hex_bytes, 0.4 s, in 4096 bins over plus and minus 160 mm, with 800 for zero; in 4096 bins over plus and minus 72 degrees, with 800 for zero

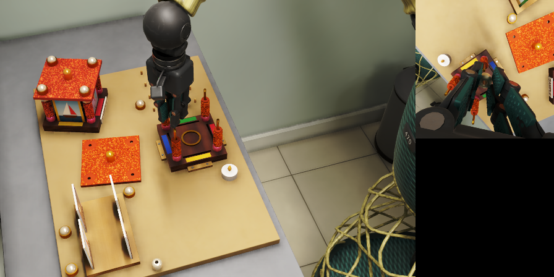R -72 877 820, 0 100 0, -83 0 55, 18. Camera 1077, 0 76 65, 100 0 0

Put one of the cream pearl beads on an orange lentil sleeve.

8037E593E800800800E88
